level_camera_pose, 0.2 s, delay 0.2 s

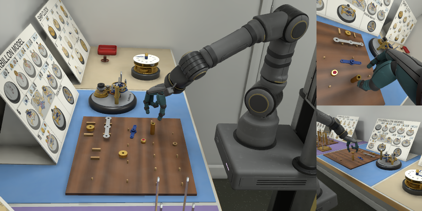R 20 545 956, -7 100 -6, -71 0 70, 24, tips 12 14 105, 12 64 105, 5 37 62. Base. Camera 1477, 3 47 88, 100 -6 0
R505636489493600494429500570024t500500500i500500500m500500500 B500500500

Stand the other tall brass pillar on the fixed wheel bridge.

R505637489494600494429500571024t500499500i500501500m499500500
